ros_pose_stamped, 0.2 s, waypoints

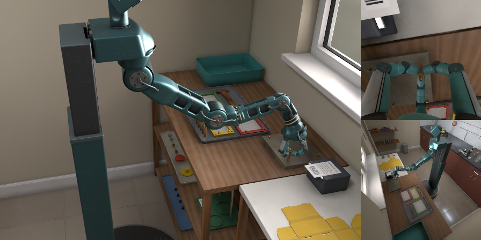R 669 -98 58, -3 1 -100, -77 63 3, 8, tips 0 -13 135, 11 6 136, -11 6 136. Base. Camera -130 -1299 1056, 23 82 -52, 96 -27 0
pose: {position: {x: 0.6689, y: -0.0981, z: 0.0582}, orientation: {x: 0.429, y: -0.903, z: -0.010, w: 0.009}}
gripper: {position: 0.0083}
thumb: {thumb_x: 0.0000, thumb_y: -0.0129, thumb_z: 0.1355}
index: {index_x: 0.0105, index_y: 0.0061, index_z: 0.1361}
middle: {middle_x: -0.0106, middle_y: 0.0061, middle_z: 0.1361}
base: {forward: 0.0000, left: 0.0000, turn_left: 0.000}

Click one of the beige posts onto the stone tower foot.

pose: {position: {x: 0.6689, y: -0.0981, z: 0.0431}, orientation: {x: 0.429, y: -0.903, z: -0.010, w: 0.009}}
gripper: {position: 0.0068}
thumb: {thumb_x: 0.0000, thumb_y: 0.0040, thumb_z: 0.1215}
index: {index_x: -0.0135, index_y: -0.0079, index_z: 0.1101}
middle: {middle_x: 0.0134, middle_y: -0.0079, middle_z: 0.1092}
base: {forward: -0.0001, left: 0.0000, turn_left: 0.000}
